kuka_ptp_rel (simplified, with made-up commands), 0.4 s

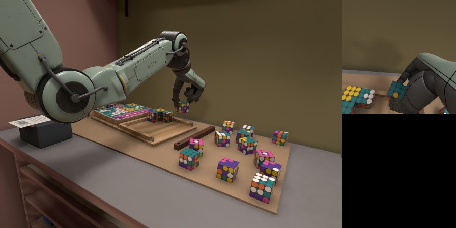R joints 25 22 93 5 -74 23, 698 -232 114, 23 25 -94, 74 -67 0, 21, tips 20 28 148, 20 82 150, 8 54 76, -13 51 68. Torso joints 682. Base. Camera -70 -377 296, 93 23 -28, 25 -97 4

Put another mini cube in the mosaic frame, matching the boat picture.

PTP_REL {A1 0.31, A2 2.18, A3 -4.86, A4 9.32, A5 0.59, A6 -12.72}
GRIP(6.0)
